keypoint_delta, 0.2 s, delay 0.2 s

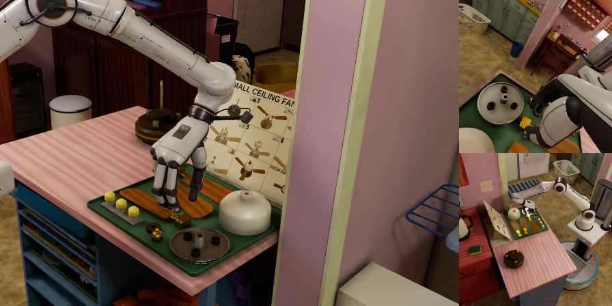R -72 684 1192, 4 100 -3, -68 0 -73, 42, tips 21 35 177, 34 98 178, 9 98 178, -14 57 94, -30 56 84. Base. Camera 765, 2 42 91, 100 -6 0

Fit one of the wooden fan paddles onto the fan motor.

R501528501498500497504500504t500500500i500500500m500500500r500500500l500500500 B500500500
